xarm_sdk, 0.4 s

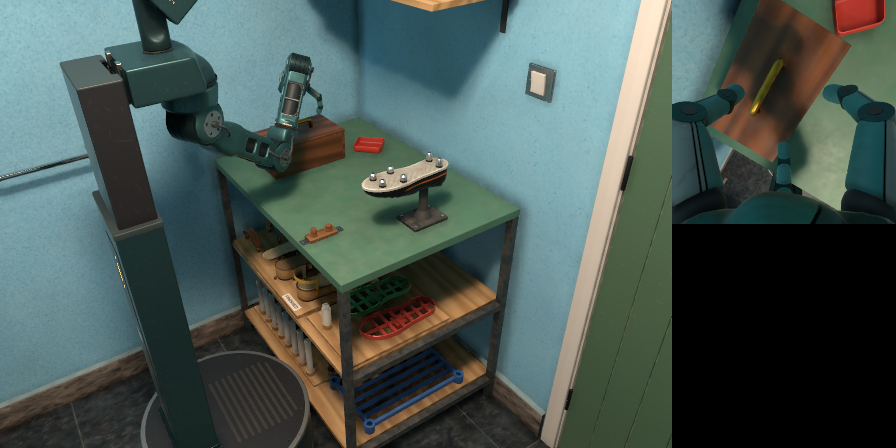R 517 343 195, 26 27 -93, 5 -96 -26, 101, tips 0 -59 153, 51 29 153, -51 29 153. Base. Camera -256 -1260 913, 40 73 -55, 86 -51 -5
arm.set_servo_cartesian([516.5, 342.8, 195.1, -164.1, -15.3, -1.5])
arm.set_gripper_position(582)
arm.move_thumb(0.0, -59.2, 152.7)
arm.move_index(50.7, 29.3, 152.7)
arm.move_middle(-51.1, 29.5, 152.6)
base.move(0.0, 0.0, 0.0)

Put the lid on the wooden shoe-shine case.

arm.set_servo_cartesian([505.7, 286.4, 210.2, -146.6, -30.7, -8.5])
arm.set_gripper_position(596)
arm.move_thumb(0.0, -60.0, 152.6)
arm.move_index(52.0, 29.9, 152.6)
arm.move_middle(-52.4, 30.2, 152.4)
